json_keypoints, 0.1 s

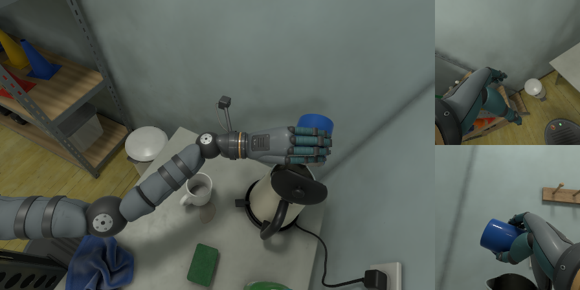R 515 -731 325, 54 -77 -34, -18 -50 84, 70, tips 15 6 124, 21 91 125, 4 92 125, -12 92 122, -27 92 108. L 318 -64 502, 0 0 -100, -100 0 0, 96, tips 15 12 123, 21 -106 124, 4 -106 125, -13 -107 122, -28 -104 102. Camera 174 -644 707, 51 19 -84, 44 -89 7
{"right": {"points": [450.3, -638.5, 366.0, 523.3, -708.3, 287.1, 506.7, -753.5, 363.2], "thumb": [15.3, 6.3, 124.5], "index": [20.9, 90.8, 125.3], "middle": [4.1, 91.8, 125.4], "ring": [-12.4, 91.5, 122.0], "little": [-27.4, 92.2, 108.1]}, "left": {"points": [318.0, -64.2, 621.6, 259.8, -63.9, 501.7, 375.8, -64.0, 501.5], "thumb": [15.0, 12.0, 123.1], "index": [21.1, -105.6, 124.2], "middle": [4.0, -106.2, 125.3], "ring": [-12.5, -106.9, 121.5], "little": [-28.2, -104.4, 102.2]}}

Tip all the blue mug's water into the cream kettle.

{"right": {"points": [450.0, -638.3, 366.6, 521.7, -711.9, 294.2, 507.8, -749.5, 357.6], "thumb": [17.2, 53.5, 112.5], "index": [19.9, 65.1, 123.4], "middle": [4.5, 76.7, 124.2], "ring": [-12.1, 83.5, 122.5], "little": [-27.4, 94.2, 107.1]}, "left": {"points": [317.6, -64.0, 621.7, 259.6, -63.7, 501.7, 375.6, -63.9, 501.6]}}
